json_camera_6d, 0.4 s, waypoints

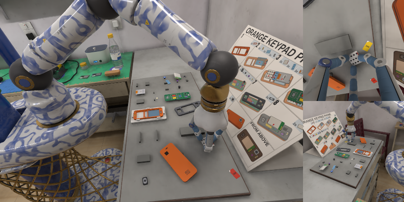R 174 124 485, 12 77 63, 73 36 -58, 27, tips 0 -20 147, 18 11 147, -19 11 146. Base. Camera 453, -12 -77 -63
{"arm": {"position": [0.174, 0.124, 0.485], "rotation": [0.677, -0.531, 0.510, 0.726, 0.365, -0.583], "gripper": 0.027, "thumb": [0.000, -0.020, 0.147], "index": [0.018, 0.011, 0.147], "middle": [-0.019, 0.011, 0.146]}, "base": [0.000, 0.000, 0.000]}

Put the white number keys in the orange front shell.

{"arm": {"position": [0.162, 0.100, 0.471], "rotation": [0.680, -0.525, 0.512, 0.723, 0.364, -0.588], "gripper": 0.011, "thumb": [0.000, -0.018, 0.146], "index": [0.016, 0.009, 0.146], "middle": [-0.016, 0.010, 0.146]}, "base": [0.000, 0.000, 0.000]}
